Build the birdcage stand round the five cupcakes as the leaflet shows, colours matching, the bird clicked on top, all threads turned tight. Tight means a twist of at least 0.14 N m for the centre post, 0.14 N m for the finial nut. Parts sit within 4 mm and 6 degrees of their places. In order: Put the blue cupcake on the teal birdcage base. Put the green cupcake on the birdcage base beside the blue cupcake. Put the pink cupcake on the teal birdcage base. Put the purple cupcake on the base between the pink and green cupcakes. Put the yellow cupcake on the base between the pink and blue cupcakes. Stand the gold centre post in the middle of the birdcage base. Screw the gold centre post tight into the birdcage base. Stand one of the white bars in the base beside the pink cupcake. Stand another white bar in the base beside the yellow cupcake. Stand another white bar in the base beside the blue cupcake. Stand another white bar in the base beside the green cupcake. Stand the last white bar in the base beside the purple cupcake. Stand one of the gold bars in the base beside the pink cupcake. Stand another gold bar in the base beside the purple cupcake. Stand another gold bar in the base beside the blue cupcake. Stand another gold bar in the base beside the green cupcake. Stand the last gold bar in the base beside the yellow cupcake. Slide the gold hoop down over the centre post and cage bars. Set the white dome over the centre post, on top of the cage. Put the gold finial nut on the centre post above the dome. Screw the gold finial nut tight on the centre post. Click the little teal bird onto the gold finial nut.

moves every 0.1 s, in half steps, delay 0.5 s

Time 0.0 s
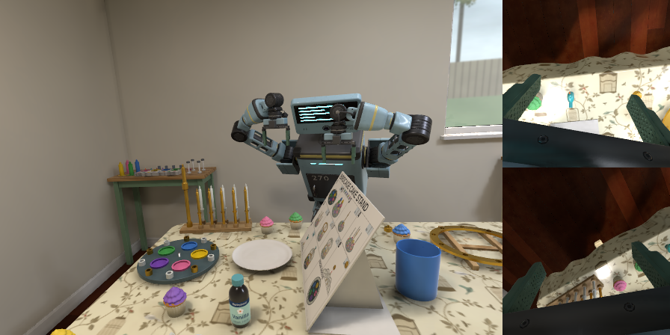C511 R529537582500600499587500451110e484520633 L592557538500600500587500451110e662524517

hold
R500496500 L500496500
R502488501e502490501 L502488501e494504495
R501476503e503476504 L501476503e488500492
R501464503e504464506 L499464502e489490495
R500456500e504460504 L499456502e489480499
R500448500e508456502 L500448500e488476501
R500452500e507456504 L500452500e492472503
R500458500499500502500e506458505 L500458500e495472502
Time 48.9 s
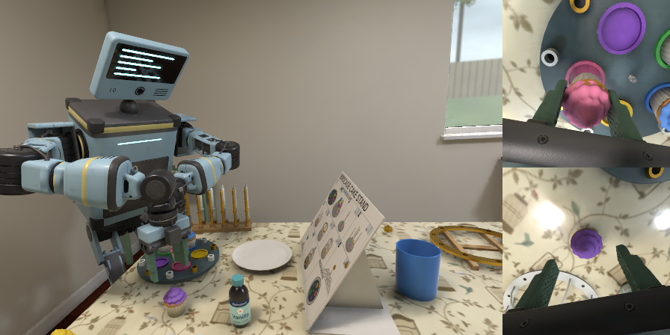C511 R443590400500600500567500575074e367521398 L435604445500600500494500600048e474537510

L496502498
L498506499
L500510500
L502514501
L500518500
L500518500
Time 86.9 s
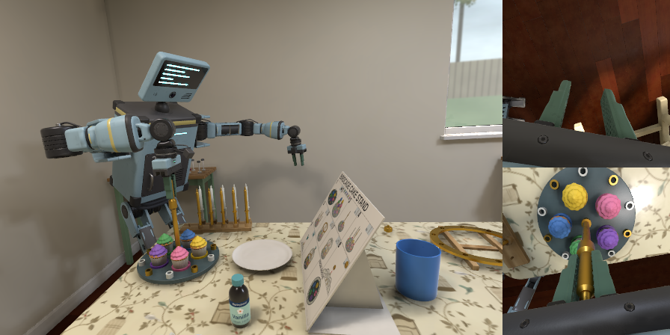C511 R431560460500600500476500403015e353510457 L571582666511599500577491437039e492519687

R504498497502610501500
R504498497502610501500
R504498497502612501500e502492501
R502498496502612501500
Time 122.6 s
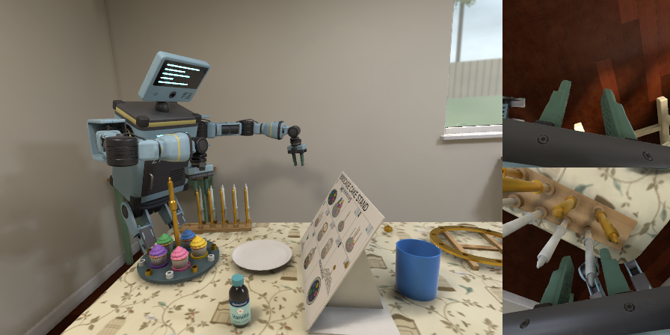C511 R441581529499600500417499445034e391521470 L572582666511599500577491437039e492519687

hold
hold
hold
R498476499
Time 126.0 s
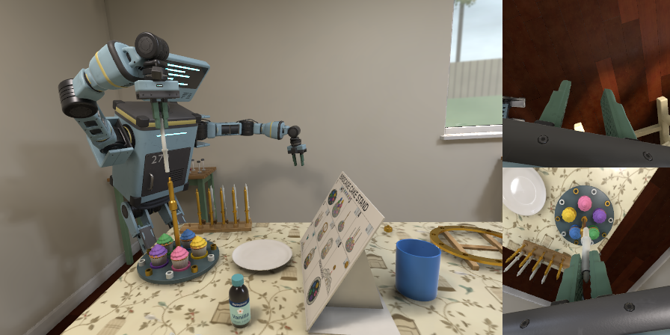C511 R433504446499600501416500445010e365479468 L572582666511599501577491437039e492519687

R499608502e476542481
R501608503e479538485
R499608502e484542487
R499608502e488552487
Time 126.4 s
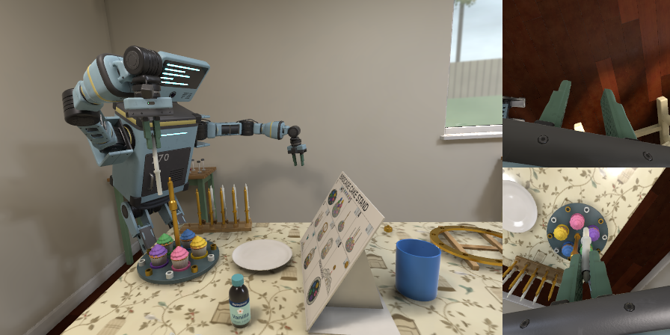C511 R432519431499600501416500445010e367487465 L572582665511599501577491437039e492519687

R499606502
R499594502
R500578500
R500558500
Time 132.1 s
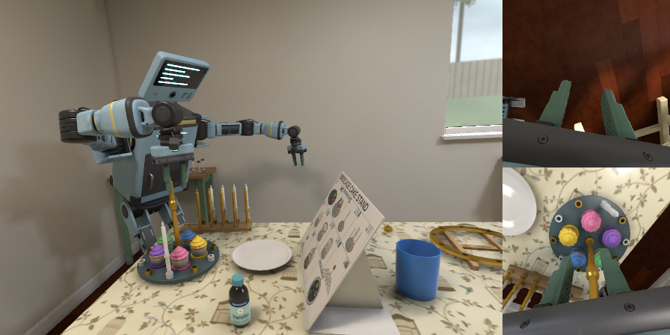C511 R442549446499600501417500445034e366499461 L572582666511599501577491437039e492519687

R519516604
R510518604
R501518604
R495518603
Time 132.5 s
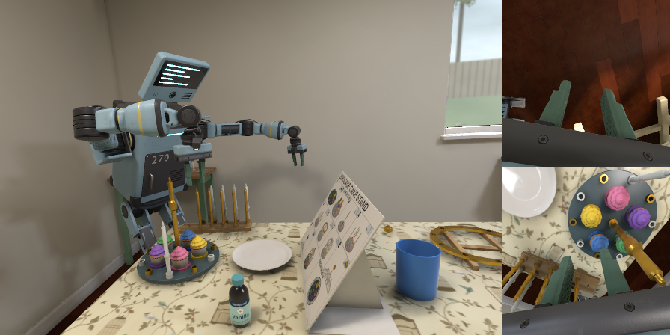C511 R453553469499600501417500445034e377498465 L572582666511599501577491437039e492519687

R491516606
R490516605499500497500
R486520603
R487534597
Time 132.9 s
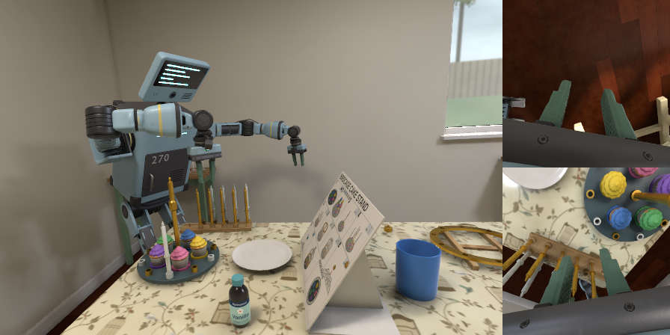C511 R456556489499600500417500445034e382498467 L572582666511599501577491437039e492519687

R490550582e542512528
R494568551
R496576521
R498568504
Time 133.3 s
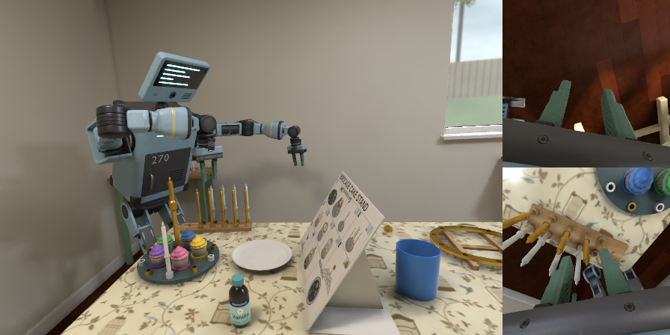C511 R455560511500600500417500445034e389498471 L572582666511599501577491437039e492519687

R500548500
R500526500
hold
hold
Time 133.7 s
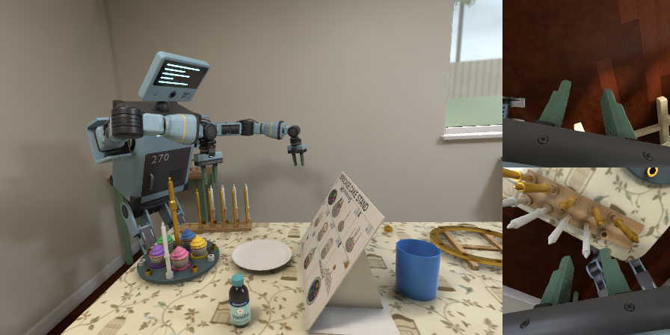C511 R453572529500600500417500445034e398503476 L572582666511599500577491437039e492519687

hold
R501498498
R502496496500500500466
hold
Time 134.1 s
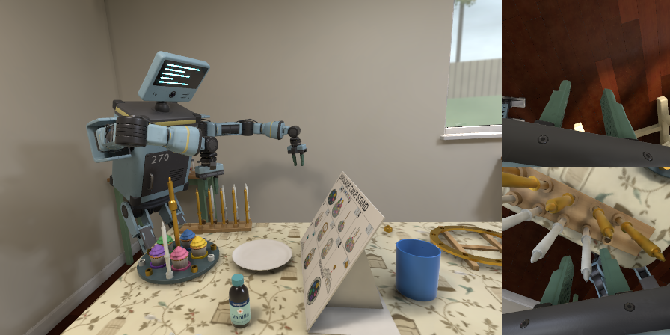C511 R453581529500600500417500445034e399507476 L572582666511599500577491437039e492519687

hold
hold
hold
hold
hold
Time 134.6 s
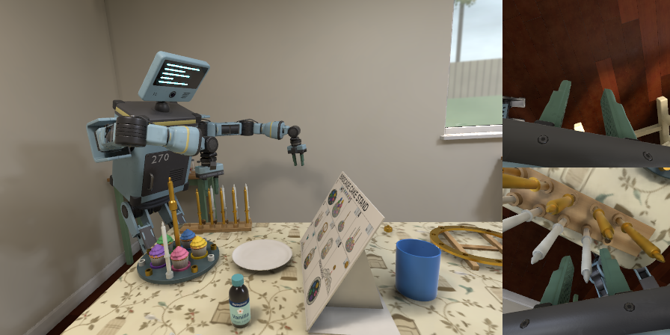C511 R453581528501600500417500445022e398507476 L572582666511599500577491437039e492519687

hold
R501478498
R499452497
R499426497
R501410498
R501398498e487442504
R501396498e487440507
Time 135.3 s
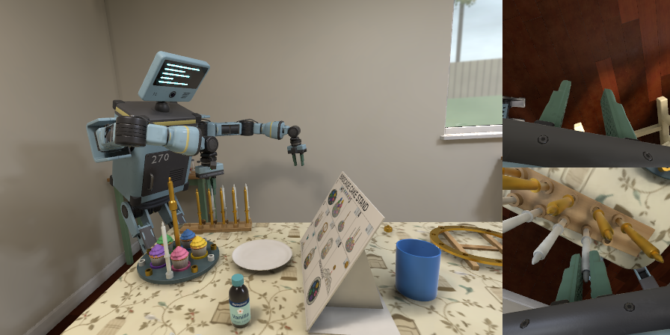C511 R453580528500600500417500445010e398506476 L572582666511599500577491437039e492519687

R500394500
R502394496
R503400481
R504412462500498500500
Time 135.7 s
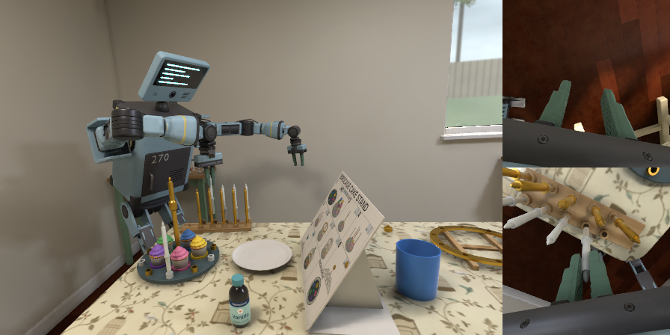C511 R453566528501600500417501445010e396500476 L572582666511599500577491437039e492519687

R506446431500494500500
R508484408500490500500
R509518397500488500500
R510536400500488500500
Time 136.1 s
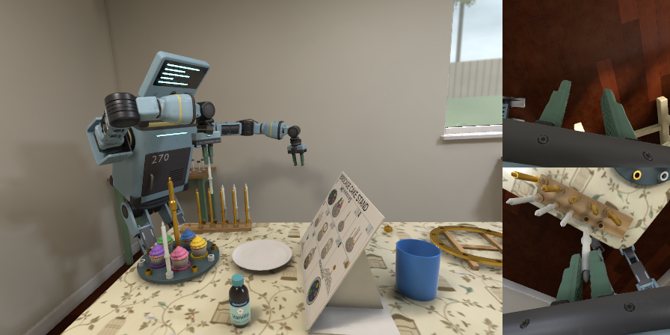C511 R453540527501600500417501445010e392486478 L572582666511599500577491437039e492519687

R509546403499490502500
R508548408500492500500
R508550408500492500500
R509552406498490499500e488530485
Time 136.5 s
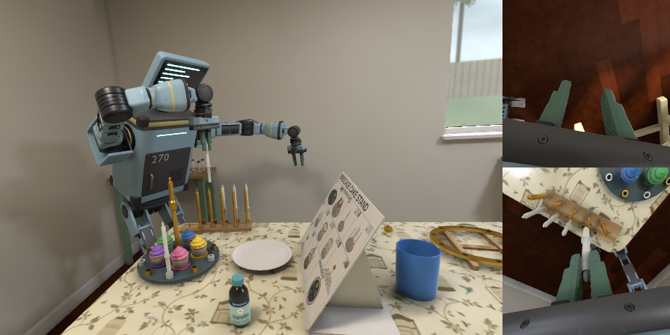C511 R454531515500600501419501442010e387485475 L572582666511599500577491437039e492519687

R509552406498490499500e492524489
R508550405500492500500
R509548406500492500500
R508552408500492500500
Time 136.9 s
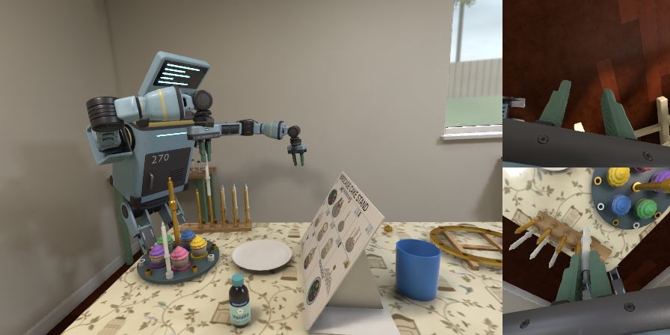C511 R456541491500600501424501435010e382495468 L572582666511599500577491437039e492519687

R509552411498490499500
R508554417498490499500
R506562445
R502568474
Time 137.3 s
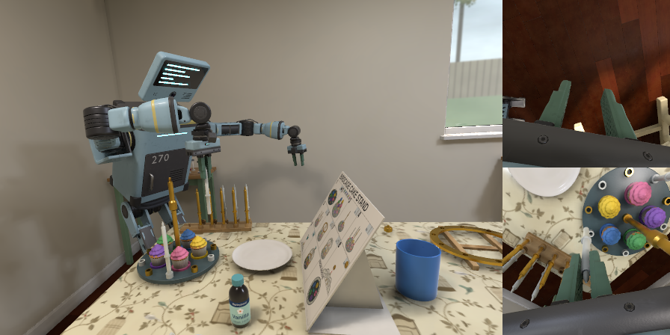C511 R458550473500600501428500430010e380499466 L572582666512599500577491437039e492519687

R501556494
R502538501501500498500
R501518503
hold
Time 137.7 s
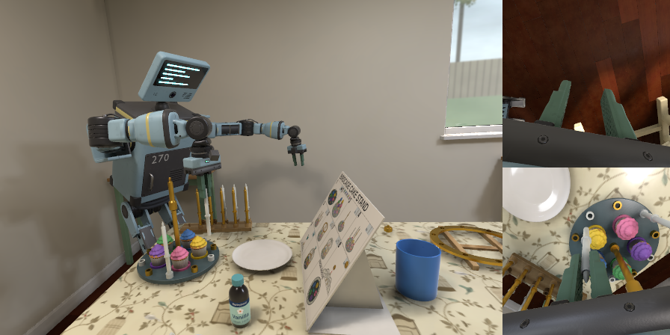C511 R459562453499600500433500426010e383506466 L572582666511599501577491437039e492519687

hold
hold
hold
hold
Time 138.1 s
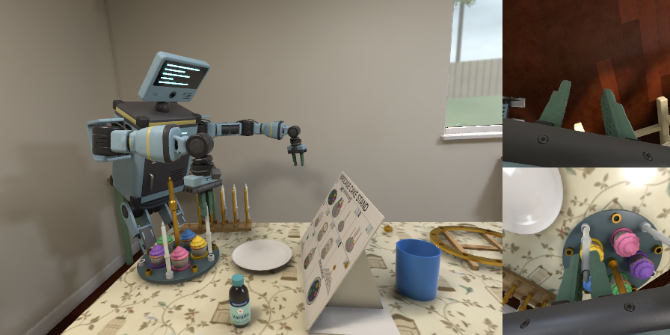C511 R460573450500600500434500425010e384513466 L572582665511599500577491437039e492519687

R498500504
R497502505
R499504502
R500506500
R500506500
R500508500
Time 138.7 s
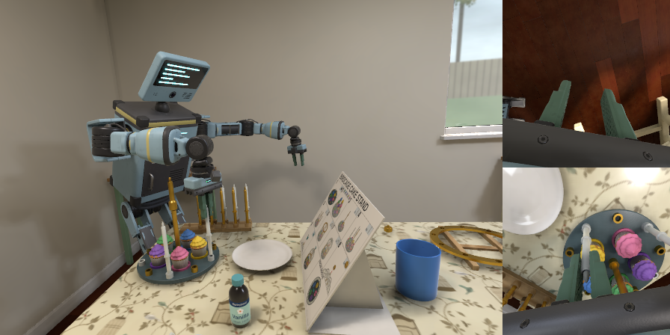C511 R459574450500600501434500425010e384513466 L572582666511599500577491437039e492519687

R500510500
R500512500
R500512500
R500510500
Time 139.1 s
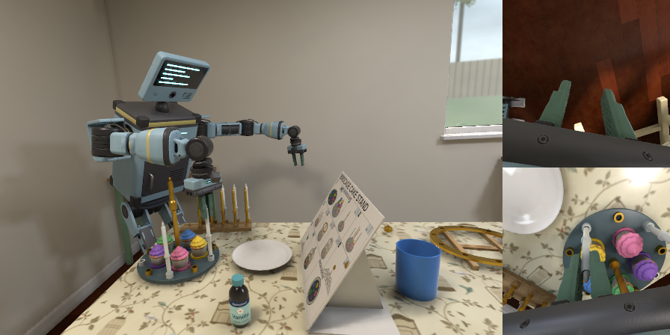C511 R459575451500600501434500425010e384513466 L572582666511599500577491437039e492519687

R500510500
R500512500
hold
hold
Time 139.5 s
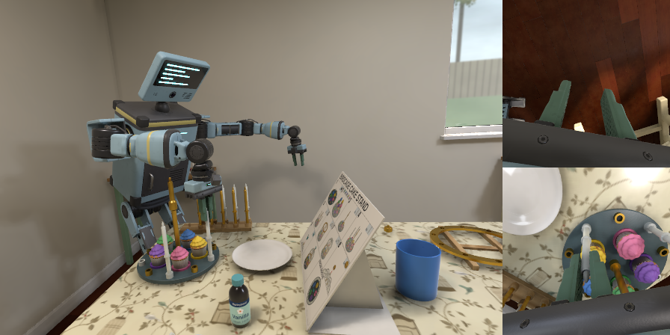C511 R459578451500600501434500425010e384515466 L572582666511599500577491437039e492519687

hold
R500500500
hold
hold
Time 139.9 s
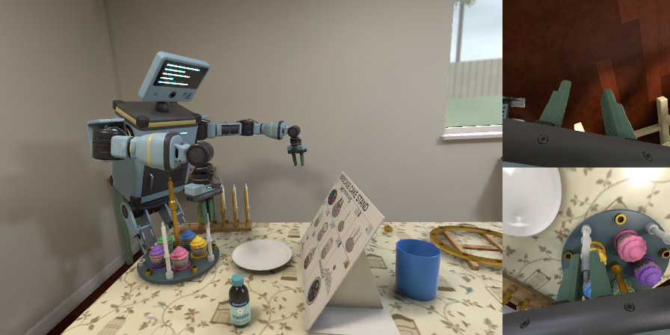C511 R459579451500600500434500425010e384516466 L572582666511599500577491437039e492519687

hold
R500500500500500500516
hold
hold
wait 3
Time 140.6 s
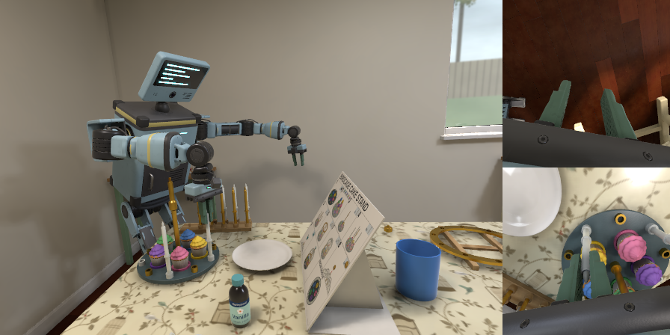C511 R459579451500600500434500425011e384515466 L572582666511599500577491437039e492519687

hold
R500478500
R500452500
R501426503
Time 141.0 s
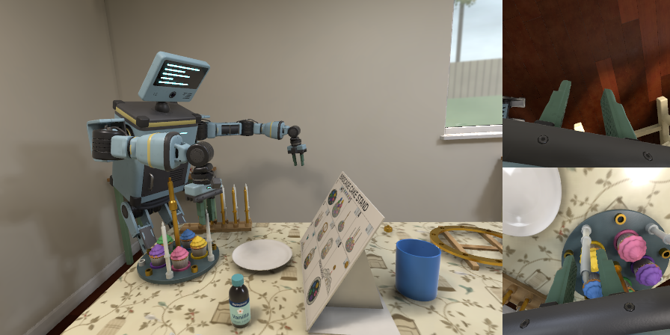C511 R459579451500600500434500425026e384515466 L572582666511599500577491437039e492519687

R499414511500500500508
R503416538
R505430565
R506460590499500502500
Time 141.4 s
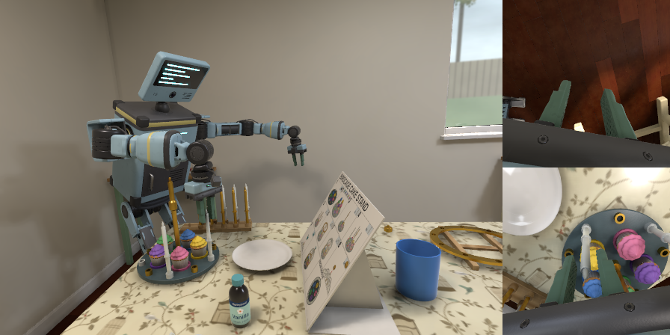C511 R459576451500600500434500425026e384515466 L572582665511599501577491437039e492519687

R507484602
R508504607
R508510607
R508514609e526494515
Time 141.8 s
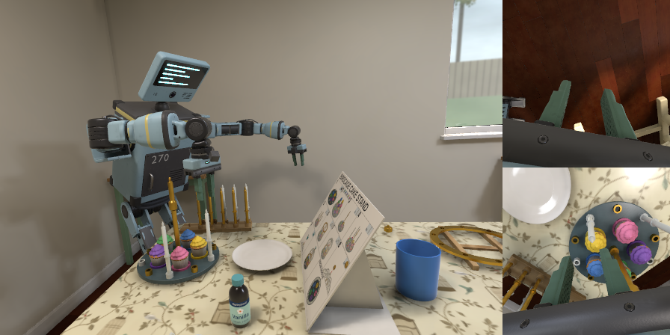C511 R460559456500600500434501425034e383507466 L572582665511599500577491437039e492519687

R508514607e529490519
R509514606e536496523
R507514606
R507514606
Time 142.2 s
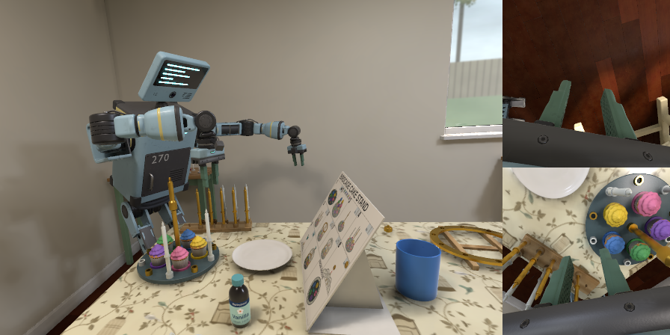C511 R461556478500600500434500425034e384503467 L572582666511599501577491437039e492519687

R507516606
R506530599
R507546589
R504568554
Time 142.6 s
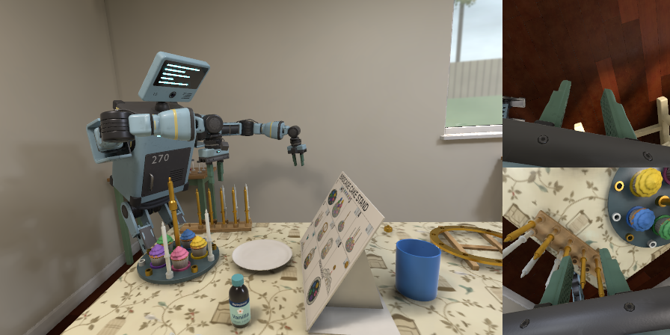C511 R463560501500600500434500425034e390502471 L572582666511599501577491437039e492519687

R501578521
R500568504
R500548500
R500526500
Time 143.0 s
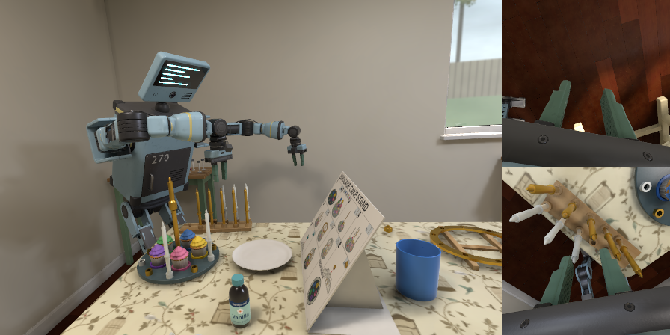C511 R465565523500600500434500425034e400503478 L572582666511599500577491437039e492519687

hold
hold
hold
R500496496
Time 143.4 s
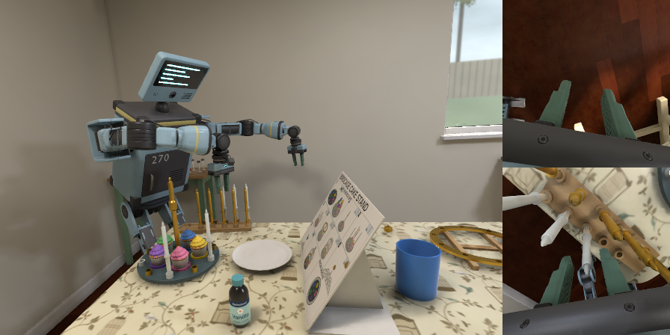C511 R465581528500600500434500425034e405512481 L572582665511599501577491437039e492519687

R501492494500500500466
hold
hold
hold
hold
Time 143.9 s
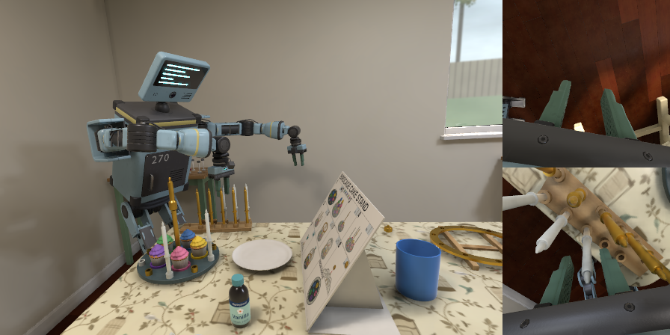C511 R465581528500600500434500425034e405513481 L572582666511599500577491437039e492519687

hold
R499478502
R499452502
R502424501
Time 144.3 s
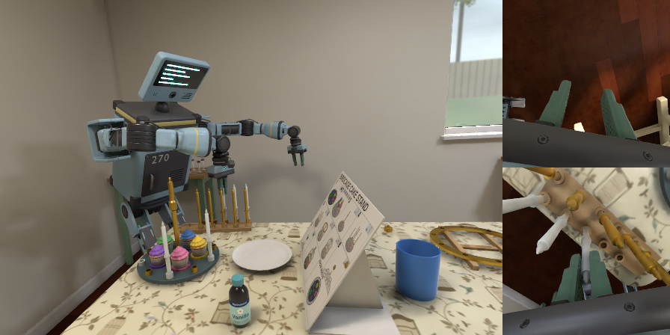C511 R465581528500600500434500425010e404512481 L572582666511599500577491437039e492519687

R500408500e496444504
R500398500
R501394498
R501394498
R501394498
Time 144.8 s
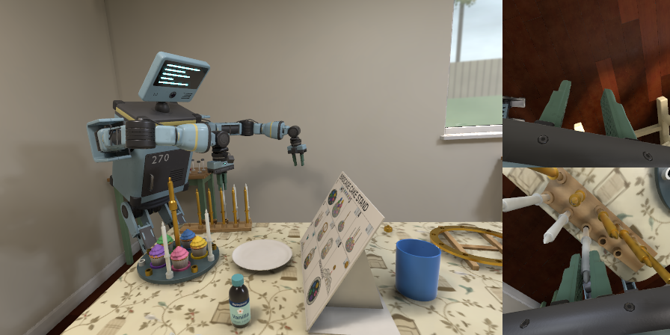C511 R465574528500600500434500425010e404510481 L572582665511599500577491437039e492519687

R496398487
R489408470500496500500
R481440453500478500500
R478476442500458500500
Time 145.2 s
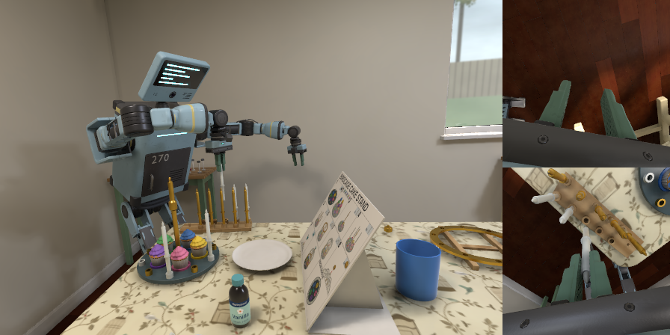C511 R465549528500600500433500425010e402495482 L572582666511599501577491437039e492519687

R476504432500446500500
R474520427500440500500
R471536420500438500500
R468546417500438500500
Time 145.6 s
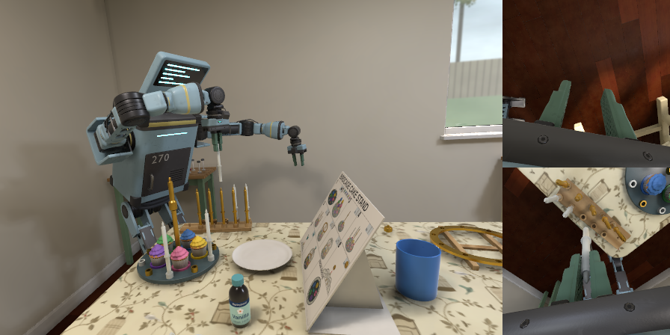C511 R463530522500600500439500421010e397488481 L572582666511599500577491437039e492519687

R467552414500440500500e445536459
R468554417498442499500e448534465
R473560426498446499500e455540470
R479568440500454500500e463542477
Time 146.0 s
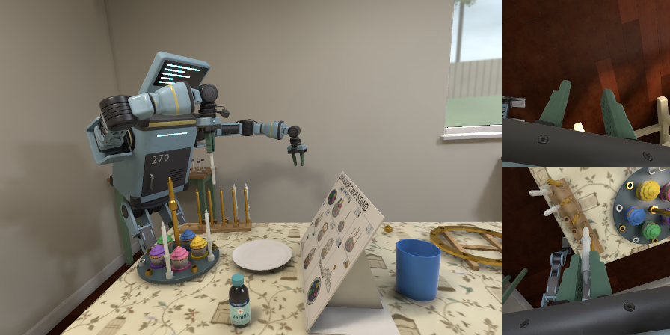C511 R457534506500600500477500403010e389493472 L572582666511599500577491437039e492519687

R486584461500472500500e477542484
R491596482500490500500e483542489
R496590496
R500576500
